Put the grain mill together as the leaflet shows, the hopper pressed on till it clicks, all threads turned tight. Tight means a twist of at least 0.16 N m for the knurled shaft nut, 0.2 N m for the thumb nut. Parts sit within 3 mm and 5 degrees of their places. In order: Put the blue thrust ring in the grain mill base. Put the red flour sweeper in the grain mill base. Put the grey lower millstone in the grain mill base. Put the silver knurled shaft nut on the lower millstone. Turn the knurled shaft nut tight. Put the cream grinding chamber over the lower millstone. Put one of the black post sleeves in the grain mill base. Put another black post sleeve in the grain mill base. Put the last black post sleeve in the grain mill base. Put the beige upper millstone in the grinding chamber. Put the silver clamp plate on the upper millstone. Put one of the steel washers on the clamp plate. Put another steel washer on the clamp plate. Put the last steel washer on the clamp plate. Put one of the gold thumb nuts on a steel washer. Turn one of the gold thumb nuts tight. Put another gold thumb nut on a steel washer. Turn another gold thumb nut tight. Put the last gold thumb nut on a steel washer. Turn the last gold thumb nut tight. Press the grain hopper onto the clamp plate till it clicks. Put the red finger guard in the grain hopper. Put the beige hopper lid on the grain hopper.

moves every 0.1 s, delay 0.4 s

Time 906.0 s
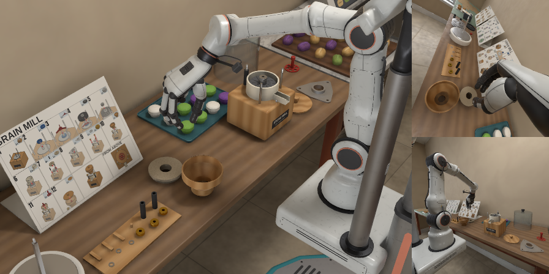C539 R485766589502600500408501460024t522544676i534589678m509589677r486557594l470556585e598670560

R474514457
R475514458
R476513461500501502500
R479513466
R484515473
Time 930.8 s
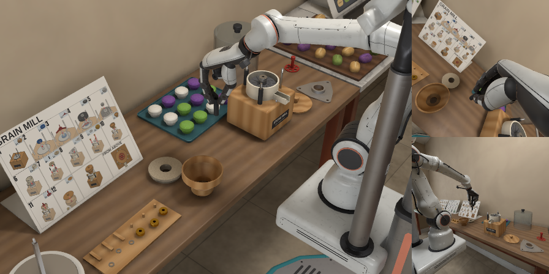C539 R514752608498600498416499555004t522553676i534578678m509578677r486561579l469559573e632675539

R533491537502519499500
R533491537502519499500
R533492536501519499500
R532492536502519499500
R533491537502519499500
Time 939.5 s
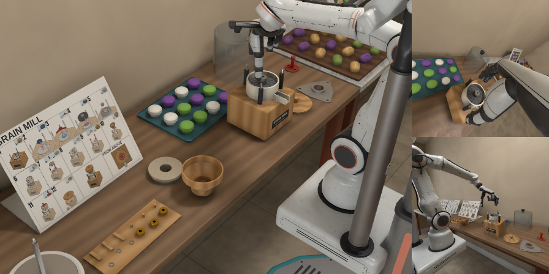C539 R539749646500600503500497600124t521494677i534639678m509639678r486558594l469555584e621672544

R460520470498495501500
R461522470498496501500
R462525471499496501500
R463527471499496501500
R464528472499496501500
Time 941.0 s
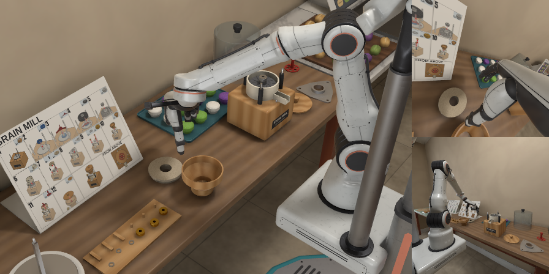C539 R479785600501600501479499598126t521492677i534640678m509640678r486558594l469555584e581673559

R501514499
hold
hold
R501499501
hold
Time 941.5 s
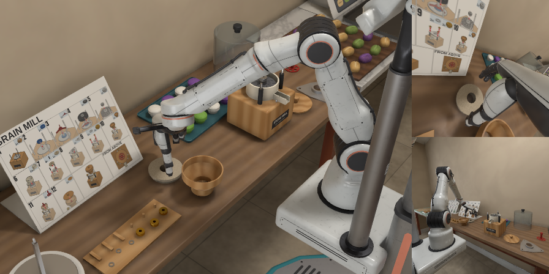C539 R471801594501600500477500597126t521492677i534640678m509640678r486558594l469555584e569678558

hold
hold
hold
hold
R502499500
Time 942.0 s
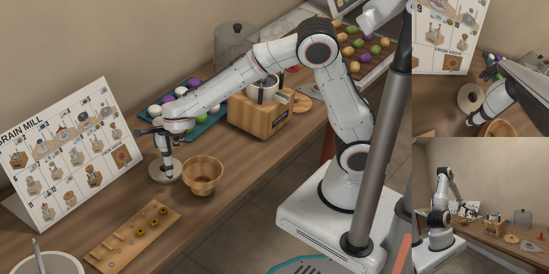C539 R471802594500600500477500597126t521492677i534640678m509640678r486558594l469555584e568678558

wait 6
R502507500
R502515500
R502518500
R501515501500499501500
R501514501
R501512500
R501506500
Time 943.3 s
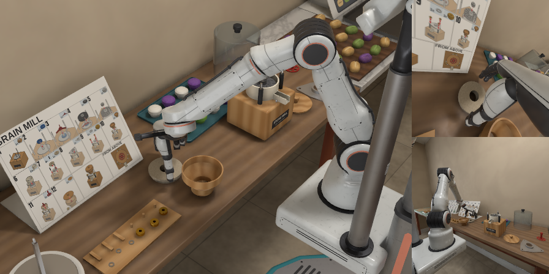C539 R471807594500600500477500597126t521492677i534640678m509640678r486558594l469555584e566680558

R502501500
hold
R501499500t500503500i500497500m500497500
Rt500505500i500495500m500495500
Rt500505500i500495500m500495500
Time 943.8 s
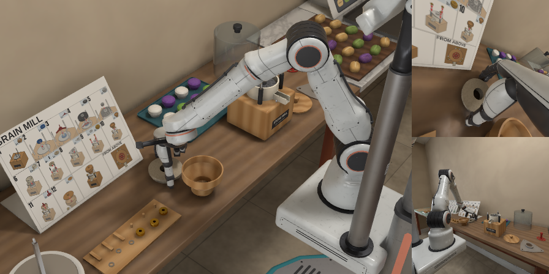C539 R471813594500600500476500597126t521492677i534640678m509640678r486558594l469555584e563681559

Rt500505500i500495500m500495500
Rt500505500i500495500m500495500
Rt500504500i500495500m500495500
Rt500504500i500495500m500495500
Rt499500500i500495500m500495500
Rt500499500i499500500m499500500
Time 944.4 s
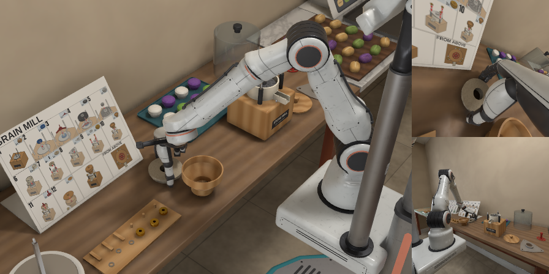C539 R471813594500600500476500597112t522500677i534633678m509633678r486558594l469555584e563681558

Rt500514501i499494501m500494500r500500498l501501499
Rt501530500i499487501m500488499r500500496l501501496
Rt502541497i499481500m500481498r500500496
Ri499481500r500500496l501501496
R501495500i498480500m500481498r499500496l501501497
R501491500r499500496l501501497
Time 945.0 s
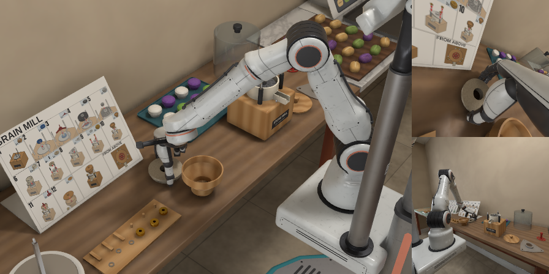C539 R471813594500600500476500597103t521503677i533628678m509628678r486558593l470556584e563681558

R501487501r500501496l500501497
R501485501r500501496l500501497
R501481500
R501480500r500501496l500501497
R501486500
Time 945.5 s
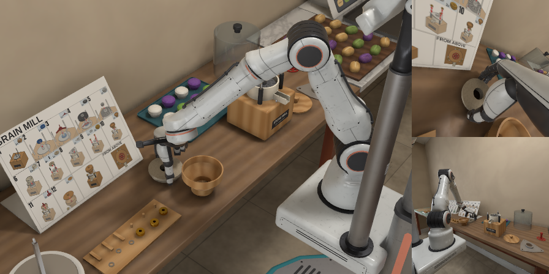C539 R471811594500600500476500597101t522505677i534627678m509627678r486558586l470557578e565680558

hold
Rr499502498l500501499
hold
R501496500
R501483500
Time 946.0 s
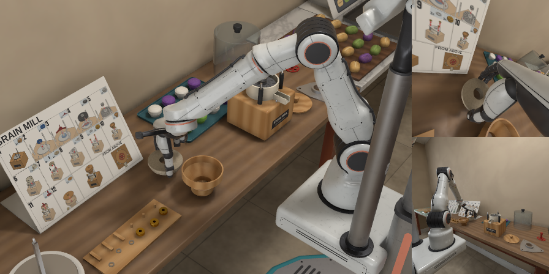C539 R472804594500600500476500597101t522505677i534627678m509627678r486559581l469559573e568678558

R502468501
R504456505
R507453510
R511455516
R515460522
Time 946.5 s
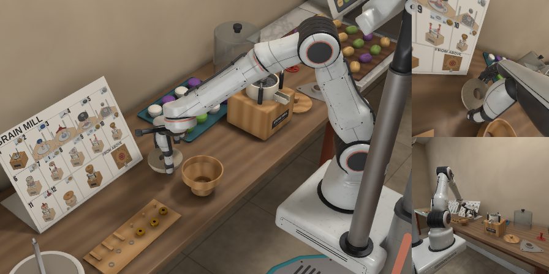C539 R471797594500600500476500597101t522505677i534627678m509627678r486560580l469560572e572677558

R520467529
R524472535
R527478539
R528482542500500500500
R531485542
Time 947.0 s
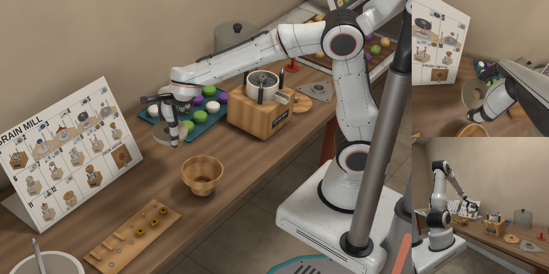C539 R478776604499600500476500597101t522505677i534627678m509627678r486560580l469560572e586672559

R534485541501500500500
R536484538
R538484536
R539484534501500500500t500538497
R542485532
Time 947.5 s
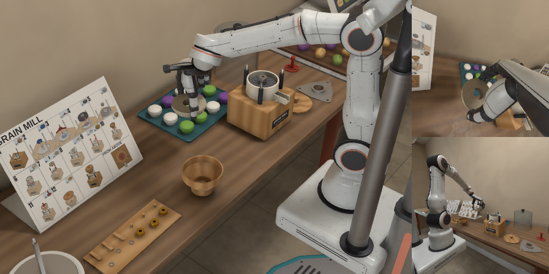C539 R491768624500600499476501597101t522505677i534627678m509627678r486560580l469560572e596671560

R544485529
R546485526
R547485524
R547486523
R546487521
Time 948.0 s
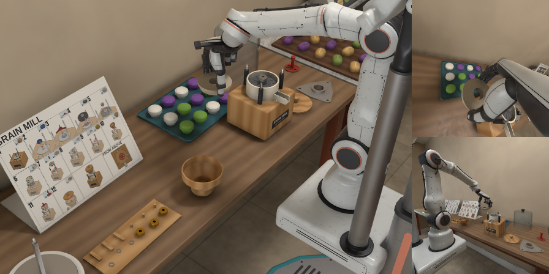C539 R515760644499600498475501597101t521505677i534627678m509628678r486560580l469560572e609670554

R544487521
R539489518500500499500
R532494515t503538497
R523501511501500499500
R515508507
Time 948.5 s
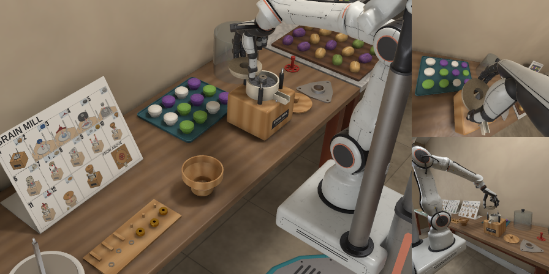C539 R537754655499600499475501597101t520505677i534627678m509628678r486560580l469560572e615671546

R509514504
R504516502
R502511500
hold
hold
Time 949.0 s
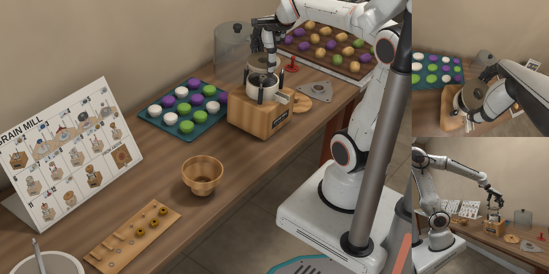C539 R551756662499600499474501597101t521505677i534627678m509628678r486560580l469560572e614671543

hold
hold
hold
R500499500
R499499500
hold
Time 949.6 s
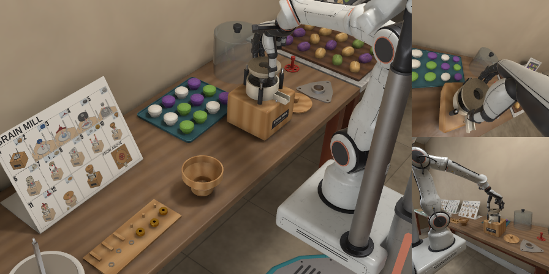C539 R552759662499600499475501597101t521505677i534627678m509628678r486560580l469560572e613671543

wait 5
R501506499
R501513499
R501515499500500501500
R500511500
R500510500
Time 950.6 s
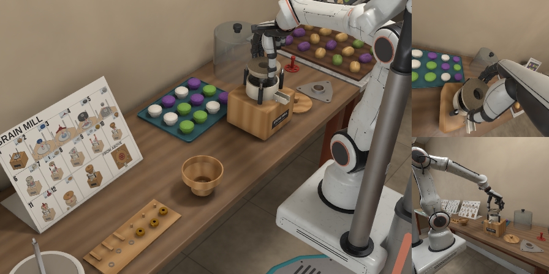C539 R551760662500600499475501597101t521505677i534627678m509628678r486560580l469560572e613671544

R500510500
R501509499
R501508499
R501506500
R500504500
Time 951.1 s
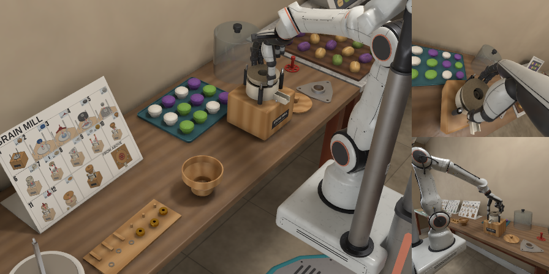C539 R551768662499600499475501597101t521505677i534627678m509628678r486560580l469560572e612671546

hold
hold
hold
R501501500t502519500i499490500m500490499
Rt500499500i500499500m500499500
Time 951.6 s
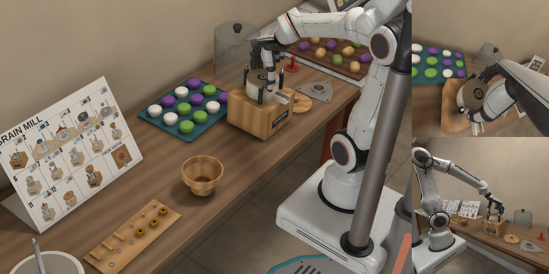C539 R551771662499600499475500597101t521505677i534627678m509628678r486560580l469560572e612671547

Ri500501500m500501500
Rt500499500i500502500m500502500
R500500499t500499500i500502500m500502500
Rt500498500i500502500m500503500
Rt500495500i500506500m500507500r500500504l501497503
Rt500496500i500505500m500505500r500498505l500498504
Rr501496506l501497507
Rr500498508l501499504
R501496500
R501489500r500501505l500500502
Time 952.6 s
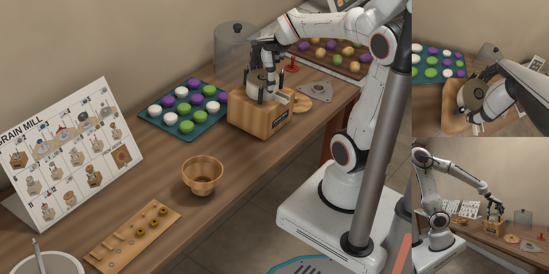C539 R551771662499600499475501597115t521499677i534634678m509635678r486560582l469558574e612671547

R500481500r500500503l500500502
R500474500r500500503l500500502
R500473500l501500502
R500476500l501500502
R500485499
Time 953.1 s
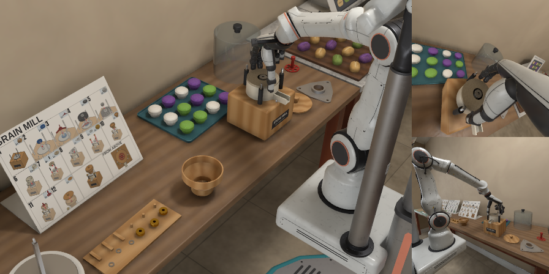C539 R551769662499600499474500597117t521497677i534635678m509636678r486557591l469557580e612671546

R500493500l500499502
R500498500
hold
hold
Rt500499500i499501500m500498500l501500500
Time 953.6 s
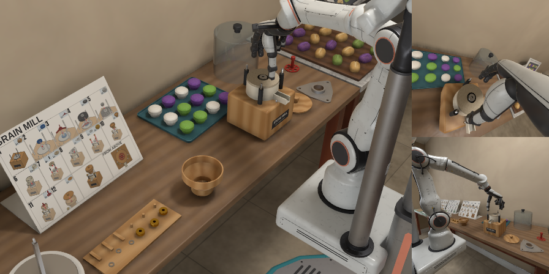C539 R551757662499600499475500597117t521497677i534636678m509636678r486557594l470556583e614671543

Rt500497500i496504500m498480497
Rt500492500i492508500m498444475
Rt500490499i490510498m499437448
Rt500491498i492507498m501454442
Rm502482461
Rm501496485
Rm500499491
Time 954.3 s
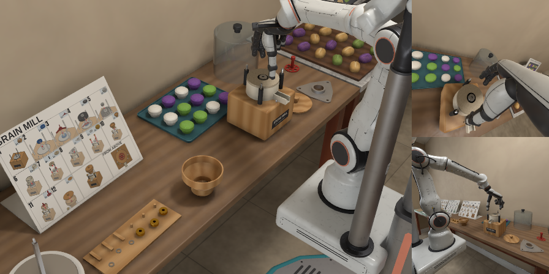C539 R551757662499600499475501597106t521491677i528644678m507592662r486557594l470555584e614671543

Rm500500494
hold
hold
hold
hold
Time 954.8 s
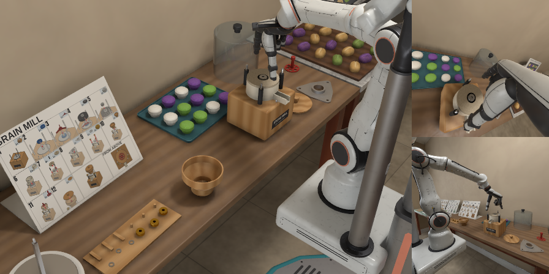C539 R551757662499600499475501597099t521484675i522647677m508562608r486557594l470555584e614671543

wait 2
R510503509501499500500t501508502i500498501
R520506518501497500500t500514502i499492502
R529510527500496500500t500516501i500489501
R535512532500496499500t500512500i500488500
R538513534501495499500t500510500i500490500
R538513533501495500500t500512500i500489500
